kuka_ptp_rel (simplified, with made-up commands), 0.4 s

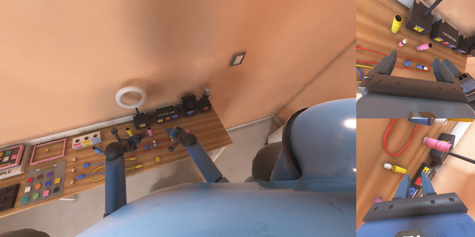R joints -13 -14 106 12 -44 46, 492 -88 875, 69 31 -65, 33 67 67, 30. L joints -10 -12 121 11 -74 -160, 469 106 939, 54 -28 -79, 6 -93 37, 94. Torso joints 745. Base. Camera 96 -21 1656, 51 -16 -85, -30 -95 0

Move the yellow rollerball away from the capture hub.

R: PTP_REL {A1 -6.58, A2 -0.60, A3 1.90, A4 -18.43, A5 -2.78, A6 -7.46}
